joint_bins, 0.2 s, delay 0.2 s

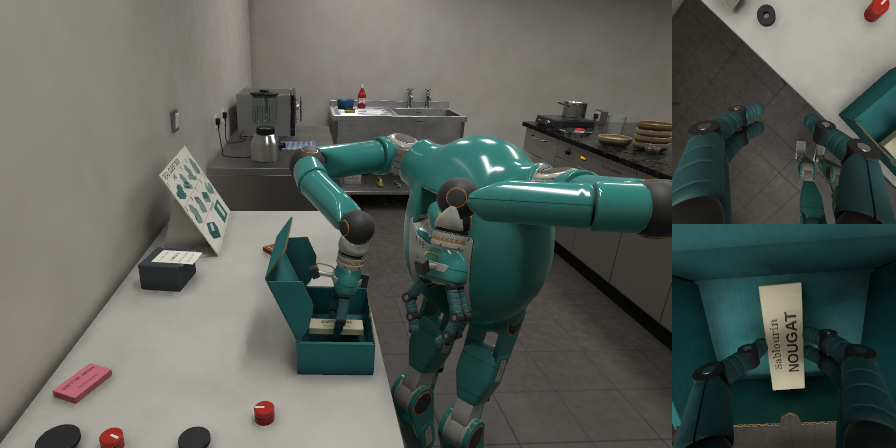R joints 99 30 -86 89 -95 82 31, 470 -5 48, 12 -10 -99, -65 -76 0, 35, tips 0 -25 145, 12 26 147, -12 27 146. L joints 97 76 -76 115 -97 82 -26, 487 256 170, 32 10 -94, 6 -99 -8, 44, tips 0 31 145, 12 -29 147, -12 -30 146. Torso joints 477. Base. Camera 1079 683 636, -61 -70 -36, -76 65 2

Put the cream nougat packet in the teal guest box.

128 127 128 127 128 128 128 40 128 128 128 128 128 128 128 128 128 128 128 128 128 128 128 128 90 128 128 128 128 128 128 128 128 128 128 128 128 128
